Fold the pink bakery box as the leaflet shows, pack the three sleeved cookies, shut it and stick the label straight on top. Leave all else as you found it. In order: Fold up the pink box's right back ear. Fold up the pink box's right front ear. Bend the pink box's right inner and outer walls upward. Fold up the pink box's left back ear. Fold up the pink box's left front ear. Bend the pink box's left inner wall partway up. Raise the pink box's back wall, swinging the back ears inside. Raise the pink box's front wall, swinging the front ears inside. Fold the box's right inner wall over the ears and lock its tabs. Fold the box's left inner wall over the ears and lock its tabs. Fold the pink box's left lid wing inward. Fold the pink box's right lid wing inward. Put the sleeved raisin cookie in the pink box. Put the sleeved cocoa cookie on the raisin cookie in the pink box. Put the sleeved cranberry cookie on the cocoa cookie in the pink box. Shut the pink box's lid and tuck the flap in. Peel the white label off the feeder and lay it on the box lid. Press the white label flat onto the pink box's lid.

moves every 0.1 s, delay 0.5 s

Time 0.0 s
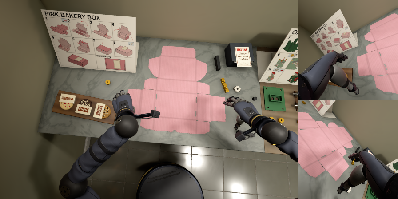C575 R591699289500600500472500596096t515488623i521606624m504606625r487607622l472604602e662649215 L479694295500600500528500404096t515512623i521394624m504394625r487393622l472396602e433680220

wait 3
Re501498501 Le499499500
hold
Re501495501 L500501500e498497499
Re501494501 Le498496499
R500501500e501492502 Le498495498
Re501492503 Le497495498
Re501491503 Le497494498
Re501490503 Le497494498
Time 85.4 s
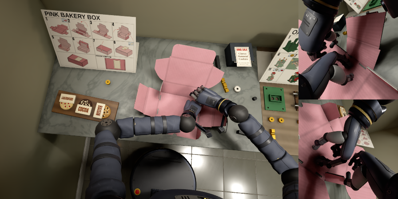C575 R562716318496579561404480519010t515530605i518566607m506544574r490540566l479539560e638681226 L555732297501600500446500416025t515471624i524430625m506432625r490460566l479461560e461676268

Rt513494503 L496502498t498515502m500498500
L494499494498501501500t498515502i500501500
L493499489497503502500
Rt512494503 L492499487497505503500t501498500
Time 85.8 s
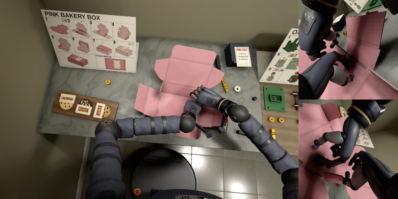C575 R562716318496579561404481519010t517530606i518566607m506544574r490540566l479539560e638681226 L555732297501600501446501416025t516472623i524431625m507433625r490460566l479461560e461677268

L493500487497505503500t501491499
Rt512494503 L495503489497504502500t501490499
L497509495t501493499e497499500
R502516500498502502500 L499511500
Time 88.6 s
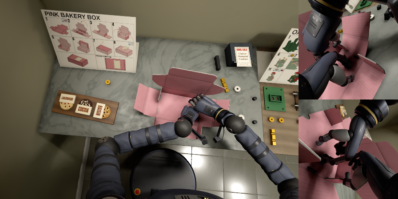C575 R561719309500580560406480527012t516528606i518566607m506544574r490540566l479539560e636686216 L551732288497600496440495420030t515476624i524432625m506431625r490460566l479461560e460690250

Lm501497501
hold
hold
Rt503498502 L495502501500502501500e491498506
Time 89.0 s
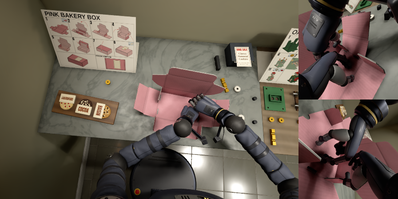C575 R561719309500580560406480527011t516529606i518566607m506544574r490540566l479539560e636686216 L551732288497600496440495420030t515476624i524432625m506431625r490460566l479461560e468698235

L490494500501504501500m501498502e483496507
L481487498505508500500i501494501
L473482493508513500500i500505500m500502499
L470482490509515500500i499508499m499503499
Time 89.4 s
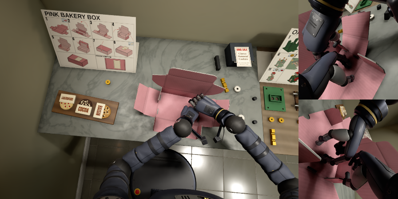C575 R561719309500580560406480527011t517529606i518566607m506544574r490540566l479539560e636686216 L551732288497600496440495420030t515476624i524431625m506430625r490460566l479461560e470700231

L473482489509515500500m499502499
L475484489509515501500i499504499
L477486489508516502500
Rt502499500 L477487489508516503500i500501500
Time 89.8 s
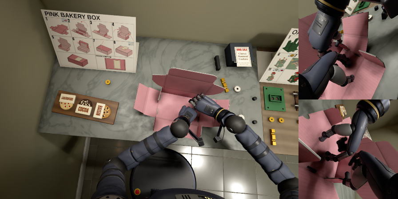C575 R561719309500580560406479527011t517529606i518566607m506544574r490540566l479539560e636686216 L548730288496600498436497423036t515476624i525422626m507428627r490460566l479461560e463699232

L477487490509515503500
L477489490509515502500
L478491491508515502500t500496500i500503500m500505500
L479494493508515502500t500495500i500504500
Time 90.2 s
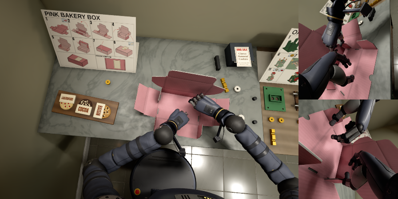C575 R561719310500580560406480527012t518528607i518566607m506544574r490540566l479539560e636686216 L534721283498599515419507441031t515476624i524430625m506430626r490460566l479461560e445694230

L480497494509515502500t500499500i499500500m500501500
L481500495510515501500t501489497i499505499m500505498r500500499l500500499
L481501496510515501500t500498500i500502500m500501500r499500500l500501500
Rt501499501 L481502497509515501500t500491498i500505499m500505498r500500499l500500499
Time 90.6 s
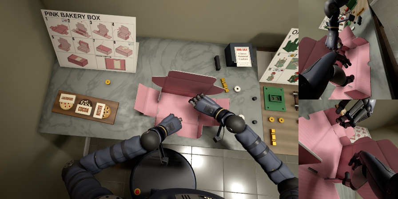C575 R561719310500580560406480527012t518528606i518566607m506544574r490540566l479539560e636686216 L524715279499596529408510463030t515476624i524431625m506430625r490460566l479461560e429684230

L482503497509515502500t501484495i499508498m500509497r500500497l500500497
L482503498510515502500t500504501i500499501m500499501r500500501l500500501
L482503498509514501500r500500501
L488502499505508501500t499512503m500494502l500500502
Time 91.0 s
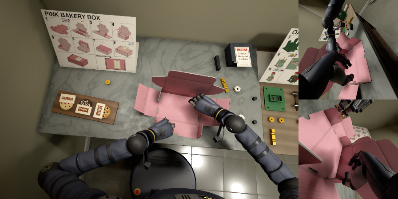C575 R561719310500580560406479527012t518528606i518566607m506544574r490540566l479539560e636686216 L516713276504591541402511486022t515471624i523434625m506435625r490460566l479461559e415672228

Rt501499502
L501500501500501500500
hold
hold
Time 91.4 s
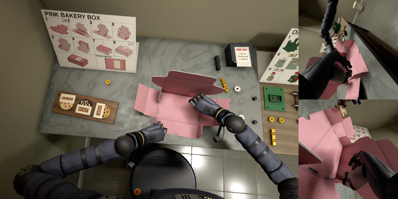C575 R561719310500580560406480527012t518528606i518566607m506544574r490540566l479539560e636686216 L508713275513584553401509510003t516459621i523440624m506442623r490460564l479461558e405658227

hold
hold
L501501501
hold
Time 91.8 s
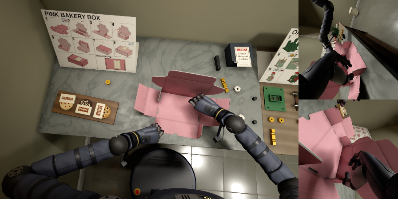C575 R561719310500580560406480527012t517528607i518566607m506544574r490540566l479539560e636686216 L505713274516582556402508518020t515471624i523436626m506436625r490460566l478461560e403652227

Rt502498500
hold
hold
L503508507500499500500
L505516513
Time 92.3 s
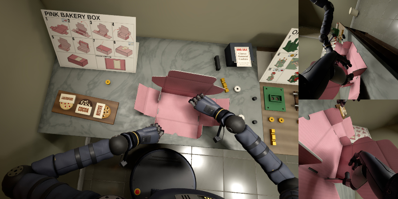C575 R561719310500580560406480527012t517528607i518566607m506544574r490540566l479539560e636686216 L505713274517582555402508518020t515471624i523436626m506436625r490460566l478461560e403652227

L506519516499499500500
L505518515
L503511509
L501504504
Rt501499502
Lt500496500i500505499m500504500
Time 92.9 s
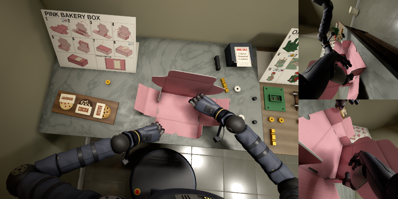C575 R561719310500580560406480527012t517528606i518566607m506544574r490540566l479539560e636686216 L506717277516581556402508517020t515471624i523436626m506436625r490460566l478461560e404656228

Li500506499m500505500
Lt500496500i500506500m500505500
Rt502500500 Lt500496500i500504500m500505500
Li500504500m500505500
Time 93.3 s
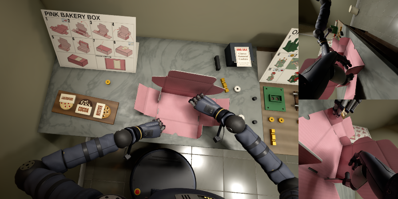C575 R561719310500580560406480527012t517528606i518566607m506544574r490540566l479539560e636686216 L508722281516582555402508517020t515471624i523436626m506436625r490460566l478461560e407659231

Lt500496500i500505500m500505500
Lt500496500i500505500m500505500
Lt500496500i500505500m500505500
Lt500499500i500501500m500501500
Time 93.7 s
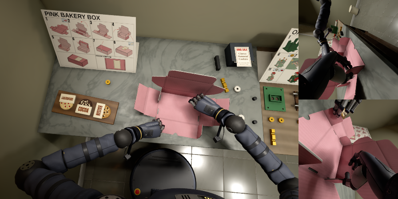C575 R561719310500580560406480527012t517528607i518566607m506544574r490540566l479539560e636686216 L508722281516582555402508517011t515467624i523441625m506440625r490460566l478461560e407659231

Rt502498501 Lt501485494i498507497m499506496r500500499l501500499
Lt504470485i496514493m499513491r500500497l501500497
Lt506462478i495519490m498518488
Li496519490r500500497l501500497
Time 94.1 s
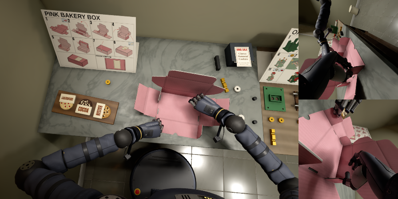C575 R561719310500580560406480527011t517529606i518566607m506544574r490540566l479539560e636686216 L508722281516582555402508517002t515463624i523446626m506446626r490460566l478461560e407659231

Lr500500497l501500497
L500500501499499500500t505464479r500500497
L500499504493499502500r500500497l500500498
L501497507486500503500r500499497l500500498
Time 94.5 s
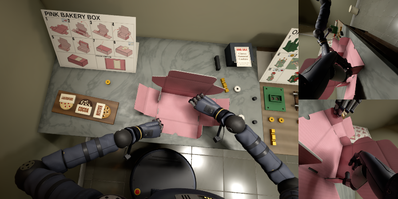C575 R561719310500580560406479527011t517529606i518566607m506544574r490540566l479539560e636686216 L508722281516582555402508517000t514461624i522448625m503448625r490460564l479461558e407659231

L501496509482500504500
L501496509482500504500r500499498l500499498
Rt501498501 L502496510482500503500
L503497512482500503500
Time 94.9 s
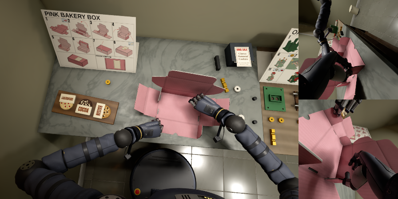C575 R561719310500580560406480527012t517528606i518566607m506544574r490540566l479539560e636686216 L508722281515583554402508516000t516460623i524449625m507448624r490460560l479461555e407659231

L503498514481500504500m498517490r499499499l500499499
L503499514481500503500
L503500514482499503500
L503501514482499502500r500498499l500499500
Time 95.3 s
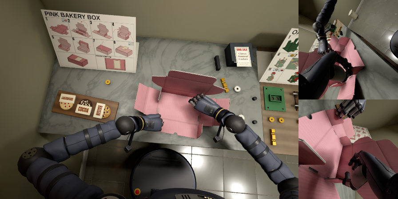C575 R561719310500580560406479527012t518528606i518566607m506544574r490540566l479539560e636686216 L508720283511593535401507515000t516460623i524449625m507448624r490460558l479461553e409656241

Rt501500500 L502501514481499501500
L501503514481498501500
Rt501501500 L502504514481497501500
L502506514482497500500
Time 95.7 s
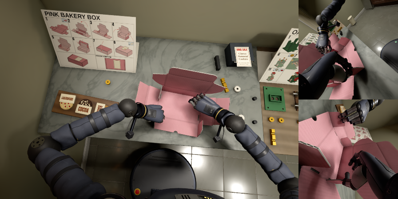C575 R561720310500580560406479527013t517527606i518566607m506544574r490540566l479539560e636686216 L509719288507600506401506513000t515460623i524449625m505448624r490459557l478459551e415657250

Rt501501500 L502508514485496499500
L501509513488496498500
L500509509493497499500
L500509503
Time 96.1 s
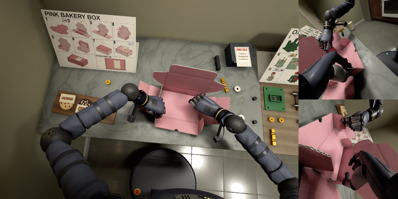C575 R561720310500580560406479527013t517527606i518566607m506544574r490540566l479539560e636686216 L509718292506598480401508510000t515460623i524449625m505448624r490457556l478458551e422659258

hold
hold
L500509504500501501500t504467482i495517491m499516491
L501510510t503471486i496515493m500514493
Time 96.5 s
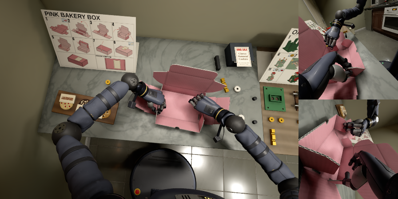C575 R561720310500580560406479527011t518529606i518566607m506544574r490540566l479539560e636686216 L510718297510592462401513504000t515460623i524449625m505448624r490457556l478458551e429662263

L501511512501500500500t503475488i496513494m499512494
L501513512503500500500t502477490i499513494
L501513512503499500500t503480491i502513494e506502504
L501514512504499500500t501482492i499512494m501512493e505501503
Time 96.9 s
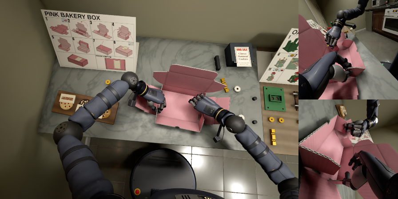C575 R561720310500580560406479527011t518529606i518566607m506544574r490540566l479539560e636686216 L511718297511591461401513503000t515460623i524449625m505447625r490457556l478458551e430662264

L501515511504500500500t500482493i497511495
L501515509504500500500t499483493m499511494
Rt501499500 L500513506
L500511503t499484494i498511496
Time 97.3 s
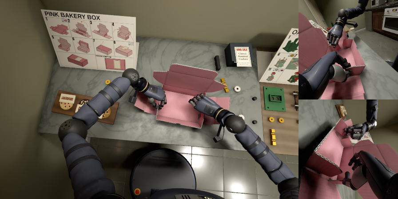C575 R561720310500580560406479527011t518529606i518566607m506544574r490540566l479539560e636686216 L512720302511592462401514505000t516459623i523448625m505447626r490457556l478458551e434663266

L499510502
hold
Rt500499500 Li497510496
Li497509496
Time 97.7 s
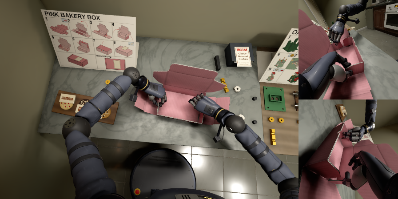C575 R561720310500580560406479527011t517529606i518566607m506544574r490540566l479539560e636686216 L512724307512593466401515505000t516460623i523448625m507447626r490457556l478458551e436663267

R500500502
R500492501
R501482500
R506473497t500501500
R513470493t500501501
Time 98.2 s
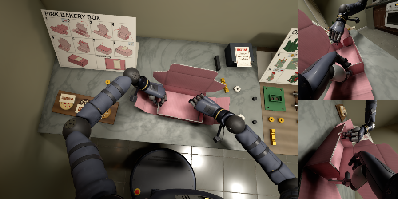C575 R561720309500580560406479527012t518528606i518566607m506544574r490540566l479539560e636686216 L512724307513594468401515505000t516460624i524448625m506447626r490457556l479458551e437664267

R521470489498500500500
R528472487497499500500
R532480488493498501500
R534489490488497501500e530466496
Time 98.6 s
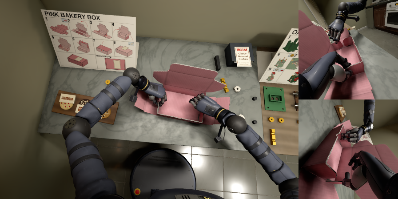C575 R561717309500580560406479527013t517527606i518566607m506544574r490540566l479539560e637685216 L512724307513594468401515505000t516460624i524448625m506447626r490457556l479458551e437664267

R536496492485497501500
R536501492484497502500
R537502492483496502500
R537501492483496502500
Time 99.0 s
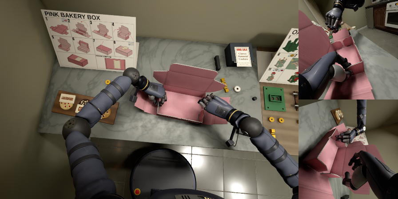C575 R570703304499581558406480527012t518528607i518566607m506544574r490540566l479539560e647677214 L512724307513594468401515505000t516460624i524448625m506447626r490457556l479458551e437664267

R537501492483496502500
R536502492483496502500
R536502492483496502500
R533502493484497501500
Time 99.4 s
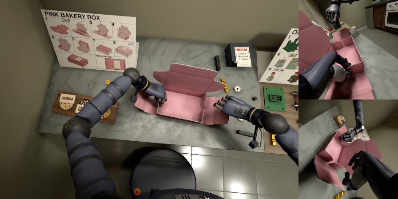C575 R585700298496591541405483527012t518528607i518566607m506544574r490540566l479539560e658663212 L512724307513594468401515505000t516460624i524448625m506447626r490457556l479458551e437664267

R521501497490498501500
R507501500496499500500
hold
hold
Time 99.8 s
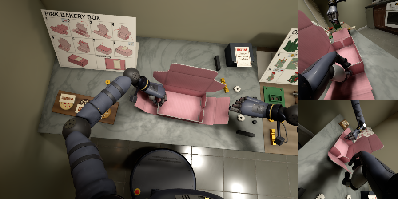C575 R601701293491598518404487524012t518528607i518566607m506544574r490540566l479539560e663655212 L512724307513594468401515505000t516460624i524448625m506447626r490457556l479458551e437664267

hold
hold
R500502503 Lt499484494
hold
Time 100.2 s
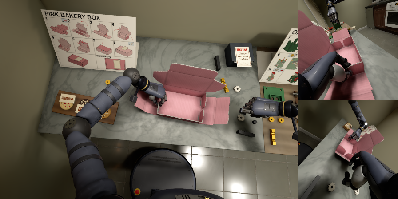C575 R610701290489599503403489523012t518528607i518566607m506544574r490540566l479539560e663653213 L513724307513594468401515505000t516460624i524448625m506447626r490457556l479458551e437664267

R500502503
hold
hold
hold
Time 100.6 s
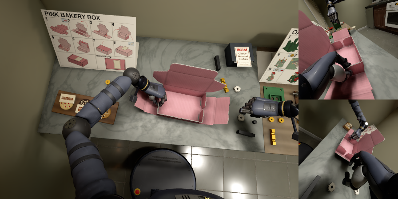C575 R610701290490599503403490523012t518528607i518566607m506544574r490540566l479539560e663653213 L512724307513594468401515505000t516460624i524448625m506447626r490457556l479458551e437664267

Ri500501502
Rt500494508i499508511m499500510
Rt501480516i501522517m499508529
Rt499468516i502530514m499536546
Rt500469508i504528505m501558538
Rt498479500i503516499m501552519
Rt498490498i504507498m501528502
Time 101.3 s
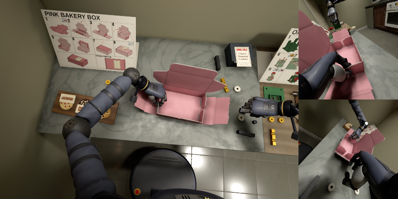C575 R610701291490599503403490523012t518528607i518566608m506544574r490540566l479539560e663653213 L512724307513594468401515505000t515460624i524448625m506447626r490457556l479458551e437664267

Rt498496499m500511499
Ri502503499m500504500 Lt499485494m500511493
hold
hold
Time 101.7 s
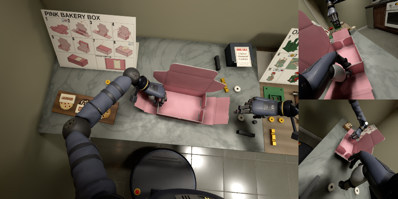C575 R610701291490599503403490523075t517498625i519599626m506576622r490540566l479539560e663653213 L512724307513594468401515505000t515460624i524448625m506447626r490457556l479458551e437664267

hold
L498509501t498484494m497509495
hold
hold
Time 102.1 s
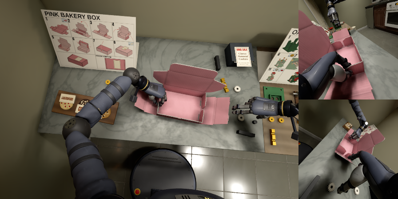C575 R610701291490599503403490523096t515488623i523602625m506605625r490540566l479539560e663653213 L512724307513594468401515505000t515460624i524448625m506447626r490457556l479458551e437664267

Lm498511494
hold
hold
hold
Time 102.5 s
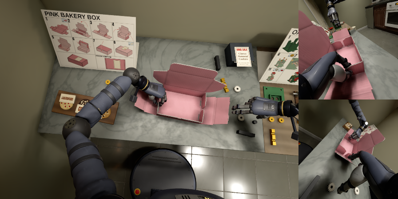C575 R610701291490599503403490523096t515488623i523603625m506607625r490540566l479539560e663653213 L512724307513594468401515505000t516461624i524448625m508447625r490457556l479458551e437664267

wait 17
Lm500511493
hold
hold
hold
hold
hold
hold
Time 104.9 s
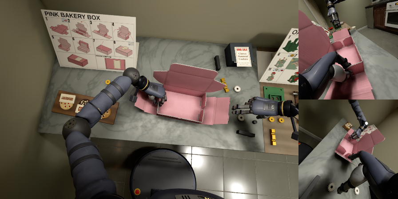C575 R610701291490599503403490523096t515488623i523603625m506607625r490540566l479539560e663653213 L512724307513594468401515505000t515461624i523448625m506448625r490457556l479458551e437664267

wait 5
Lt500484494i498508497
hold
hold
hold
R499506502500500502500t500511501i501495500m500494500
R498512502500500503500t500517501i501489500m500488500
R498515501500500504500t500514501m500488500
R498514501501500504500t500506500i500495498m500489500
R498514501501500504500i500499499m500495500
R497514502501500504500t500502500m501500500
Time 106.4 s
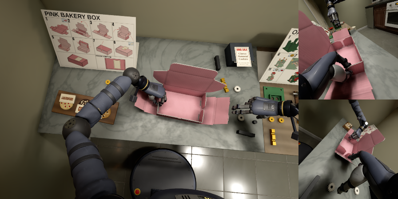C575 R610701291490599503403490523096t515488623i523603625m506607625r490540566l479539560e663653213 L512724307513594469401515505000t516461624i524448625m509448625r490457556l479458551e436664267

R497515502501500504500t500501500i500498500m500499500
R498515501501500503500m500498500
R498514501500500503500
R498514501500500504500
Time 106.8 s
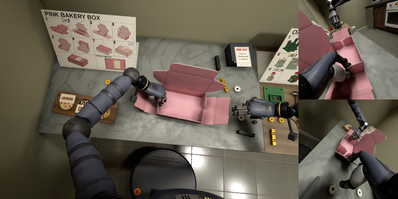C575 R609707291485599504404484523074t515504624i524592625m506593625r490540566l479539560e662656212 L512724307513594469401515505000t516461624i524448625m509448625r490457556l479458551e436664267

R497515501501500504500
R494516502501500504500t500504500i500496500m500499500
R485513504501499505500t500509500i500495500m500496499r500500499l500500499 Lt500484494i498507497m496512493
R476511506501499507500t501521499i499489500m500491499r500500497l500500497
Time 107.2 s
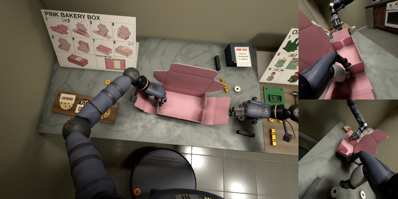C575 R608712291480598505405479522071t515505624i524590625m506591625r490540566l479539560e660660211 L512724307513594469401515505000t516461624i524448625m509448625r490457556l479458551e436664267

R472510507501500508500t499500500i500499500m500503501r499500500l500499500
R472508507501500508500t499498500i500499500m500502501r500500501l500500501
R474501506502499508500t499493500i500501500m500504501
R477495506502500508500
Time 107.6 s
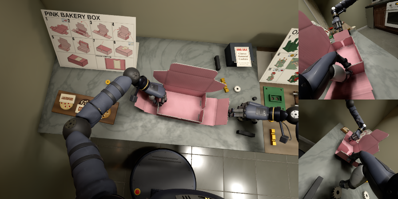C575 R607718290473596507407472522067t515505624i524589625m506585625r490540566l479539560e658663210 L513724307512594469401515505000t516461624i524448625m509448625r490457556l479458551e437664267

R479492506501500507500i500499500m501501501e494507503
R479492506501500507500t500502500i500498500m500497500e494506504
R480493507502499508500t501508500i500497500r500500499
R482494506502499508500t501518498i500492500m500492498r500500497l500500498
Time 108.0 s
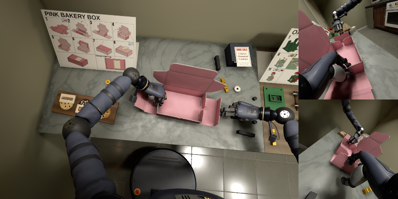C575 R596721293461592509411460521054t515513624i524583625m506582625r490540566l479539559e653671212 L512724307513594469401515505000t515461624i523449625m501449625r490457556l478458551e437664267

R483495506502499508500t502526495i499488499m500488497l501500497 Lt499483494m504511493
R483496507502499508500t499496500i501500500m500500501r500500501l500500501
R483499507502499511500t499487502m500504502l500500502
R483501506502499513500i501507501 Li498508497m498510494
